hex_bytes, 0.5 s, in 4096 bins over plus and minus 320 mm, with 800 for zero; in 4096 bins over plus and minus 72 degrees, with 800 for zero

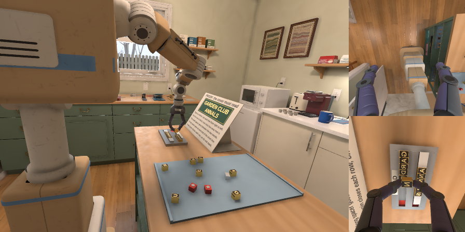R 31 342 923, -2 100 -1, -96 -2 -30, 19, tips 0 -18 146, 0 18 146. L -571 15 808, 0 100 0, 96 0 28, 126, tips 0 75 146, 0 -74 147. Base. Camera 416, 2 27 96, 100 -6 0

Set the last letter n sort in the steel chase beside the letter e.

77F7D18AD7FF80981BF8D8008008008008068007FC8007FE800800800000800800800800800800800800800
